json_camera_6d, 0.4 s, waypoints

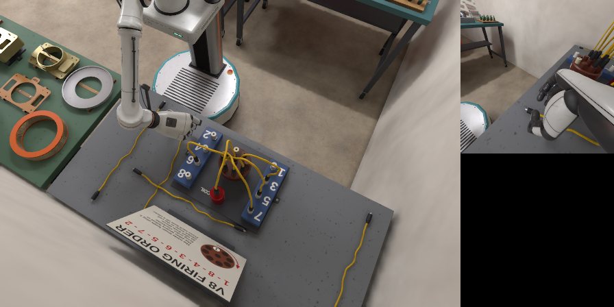R -191 -141 1220, 9 -5 99, 98 19 -8, 13, tips 24 42 155, 24 92 156, 9 61 105, -14 57 94, -31 55 85. Base. Camera 1129, -1 -37 -93
{"arm": {"position": [-0.191, -0.141, 1.220], "rotation": [0.185, -0.980, -0.068, 0.979, 0.190, -0.076], "gripper": 0.013, "thumb": [0.024, 0.042, 0.155], "index": [0.024, 0.092, 0.156], "middle": [0.009, 0.061, 0.105], "ring": [-0.014, 0.057, 0.094], "little": [-0.031, 0.055, 0.085]}, "base": [0.000, 0.000, 0.000]}

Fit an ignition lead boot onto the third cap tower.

{"arm": {"position": [-0.193, -0.121, 1.270], "rotation": [0.231, -0.969, -0.085, 0.966, 0.239, -0.096], "gripper": 0.013, "thumb": [0.024, 0.042, 0.155], "index": [0.024, 0.092, 0.156], "middle": [0.009, 0.062, 0.106], "ring": [-0.014, 0.057, 0.094], "little": [-0.030, 0.055, 0.085]}, "base": [0.000, 0.000, 0.000]}
